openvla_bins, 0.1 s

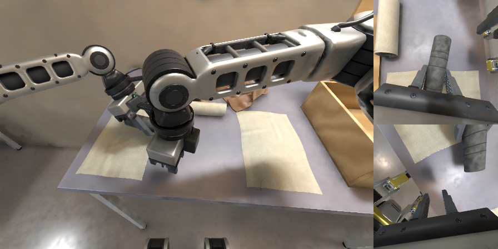R -24 82 353, -1 66 75, 31 -72 62, 32. L -103 4 460, 44 70 56, -32 71 -63, 41. Base. Head 0 49. Camera 397, 0 -66 -75

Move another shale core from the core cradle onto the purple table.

128 128 128 128 128 128 75 128 128 128 128 128 128 70 131 129 138 128 128
